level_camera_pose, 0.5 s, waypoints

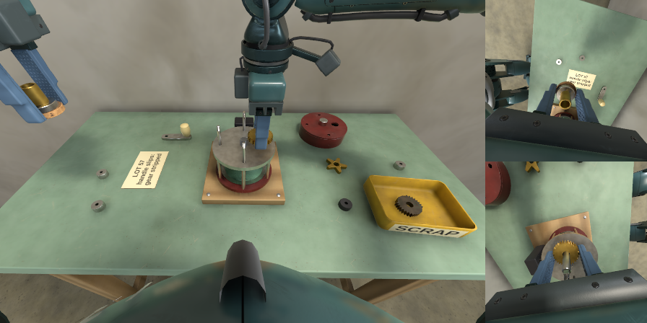R 33 228 297, 0 100 0, -2 0 -100, 46. L -276 141 248, 0 100 0, 1 0 100, 37. Base. Head 0 46. Camera 357, 0 72 70, 100 0 0
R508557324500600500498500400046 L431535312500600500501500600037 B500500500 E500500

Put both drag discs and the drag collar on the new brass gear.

R508560324500600500499500400058 L431535312500600500501500600000
